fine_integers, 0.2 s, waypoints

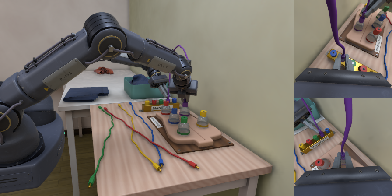R 700 -6 114, 42 58 -70, 81 -58 1, 12. L 695 199 76, 30 -64 -70, -91 -42 0, 12. Base. Camera 291 -810 363, 27 92 -27, 96 -27 1
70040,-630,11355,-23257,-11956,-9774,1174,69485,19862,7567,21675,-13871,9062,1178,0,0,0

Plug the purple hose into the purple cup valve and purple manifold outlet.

70026,-609,11486,-23225,-11941,-9738,0,69465,19940,6057,21866,-13960,8749,0,10,1,0
